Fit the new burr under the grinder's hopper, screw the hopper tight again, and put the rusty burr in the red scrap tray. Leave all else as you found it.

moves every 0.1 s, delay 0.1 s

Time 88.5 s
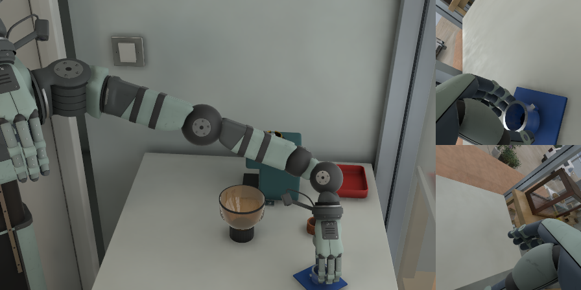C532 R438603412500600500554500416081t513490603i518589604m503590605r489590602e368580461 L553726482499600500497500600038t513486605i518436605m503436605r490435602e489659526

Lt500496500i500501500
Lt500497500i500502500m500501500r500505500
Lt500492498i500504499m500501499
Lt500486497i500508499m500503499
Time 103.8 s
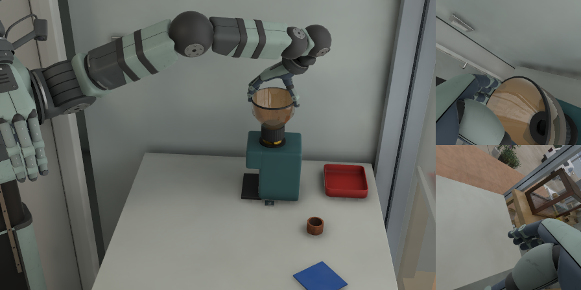C532 R437603411500600500554500416081t513490603i518589604m503590605r489590602e369580461 L533667568500600500588500453081t512519599i518404600m503405603r490408601e485609530

hold
hold
hold
hold
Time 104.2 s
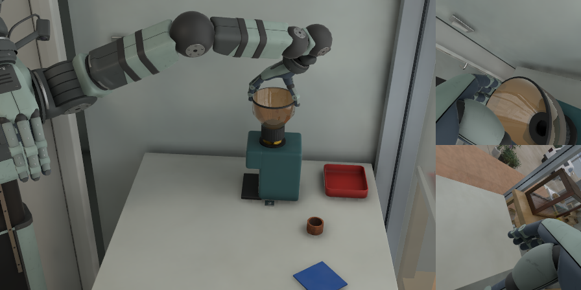C532 R438603412500600500554500416081t513490603i518589604m503590605r489590602e369580461 L533667569500600500588500453081t512519599i518404600m503405603r490408601e485609530

hold
hold
hold
L499497501
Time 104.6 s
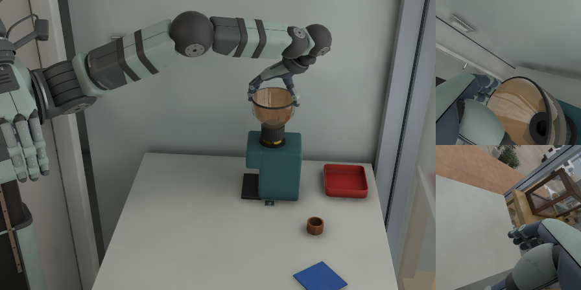C532 R438603412500600500554500416081t513490603i518589604m503590605r489590602e369580461 L533667569500600500588500453081t512519599i518404600m503405603r490408601e485608530

L499496501
L499498501
L498501500
L497503500
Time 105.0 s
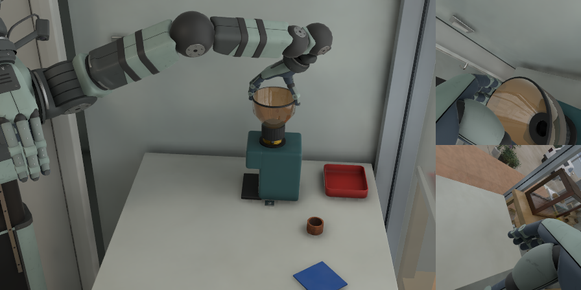C532 R438603412500600500554500416081t513490603i518589604m503590605r489590602e369580461 L534667569500600500588500453081t512519599i518404600m503405603r490408601e485609530

L497503500
L498504500
L498504500
L497498500
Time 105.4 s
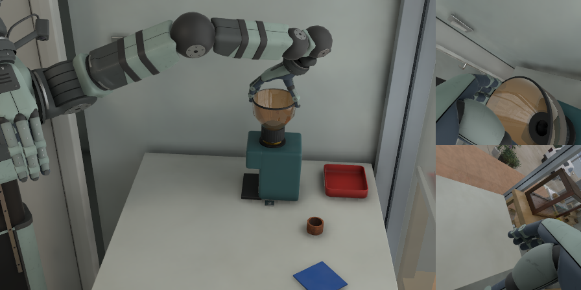C532 R438603412500600500554500416081t513490603i518589604m503590605r489590602e368580461 L534668569500600500588500453081t513519599i518404600m503405603r490408601e485609530

hold
hold
hold
hold
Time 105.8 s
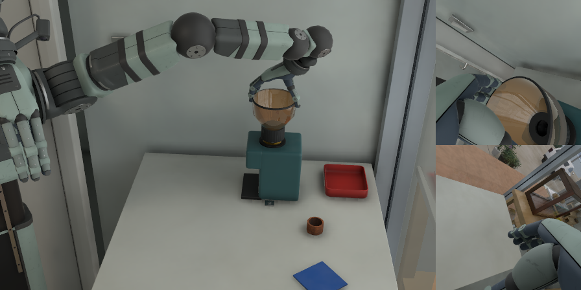C532 R438603412500600500554500416081t513490603i518589604m503590605r489590602e368580461 L534668569500600500588500453081t513519599i518405600m503406604r490408601e485609530

hold
L498500500500508499500
L498500500500518499500
L499500500500532499500t496490503r500507502
